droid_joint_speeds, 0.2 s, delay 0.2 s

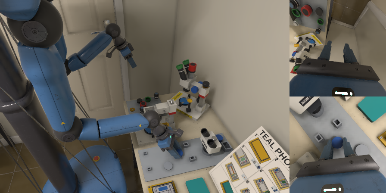R joints 2 -10 94 -23 -57 -137, 470 -299 25, 46 -34 -82, -60 -80 0, 33. L joints 0 -10 134 0 -100 0, 427 215 219, 40 0 -92, 1 100 0, 40. Torso joints 727. Base. Camera 160 -731 801, 26 72 -65, 94 -35 -1

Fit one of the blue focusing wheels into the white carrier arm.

[-0.07, -0.06, 0.28, -0.08, -0.20, -0.04, 1.00, 0.00, 0.00, 0.00, 0.00, 0.00, 0.00, 0.57, 0.000, 0.000, 0.000, 0.00]
